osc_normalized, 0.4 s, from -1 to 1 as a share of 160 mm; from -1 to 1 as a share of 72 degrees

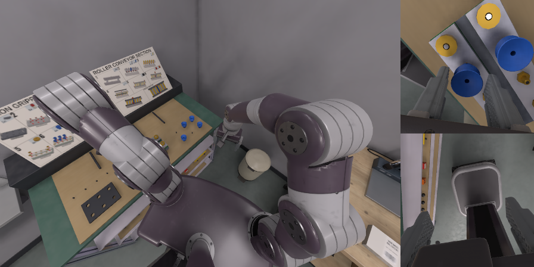R 348 37 1062, 0 0 -100, 0 -100 0, 94. L 123 439 994, 0 -1 -100, 92 39 -1, 46. Base. Camera 6 30 1632, 51 21 -83, 38 -92 0

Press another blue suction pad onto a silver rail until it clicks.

[-0.002, -0.002, 0.001, 0.000, 0.000, 0.000, -1.00, 0.346, -0.174, 0.159, 0.000, 0.000, 0.000, -0.06, 0.000, 0.000, 0.000]
